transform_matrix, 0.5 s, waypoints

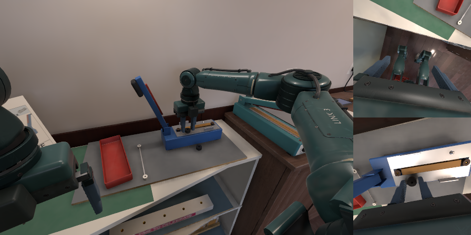R 537 -338 97, 2 0 -100, -14 -99 -1, 32. L 296 60 202, 0 0 -100, 0 -100 0, 110. Base. Camera 108 -44 450, 75 -42 -51, -49 -87 0
right matrix: 0.990 -0.138 0.018 0.537 -0.138 -0.990 0.004 -0.338 0.017 -0.006 -1.000 0.097; gripper: 0.032
left matrix: 1.000 0.000 0.000 0.296 0.000 -1.000 0.000 0.060 0.000 0.000 -1.000 0.202; gripper: 0.110
base: 0.000 0.000 0.000

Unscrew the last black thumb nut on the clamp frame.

right matrix: 0.243 -0.970 0.024 0.537 -0.970 -0.243 0.004 -0.338 0.002 -0.024 -1.000 0.097
